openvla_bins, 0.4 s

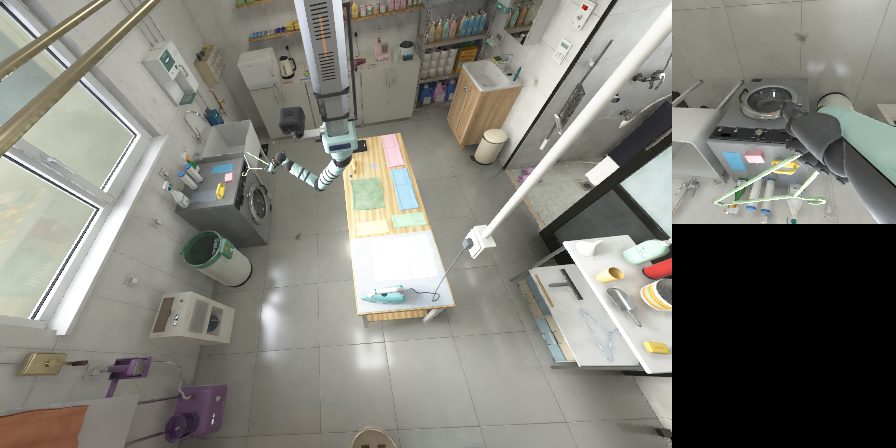R -538 -474 1788, -82 -39 41, 6 66 75, 0, tips 55 100 78, 22 54 76, 5 52 80, -12 52 76, -29 49 70. Base. Camera 2382, -14 -52 -84

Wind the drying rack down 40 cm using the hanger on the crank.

93 168 93 126 115 109 0 128 128 128 128 128 128 128 128 128 128 128 128 128 128 128 128 128 128
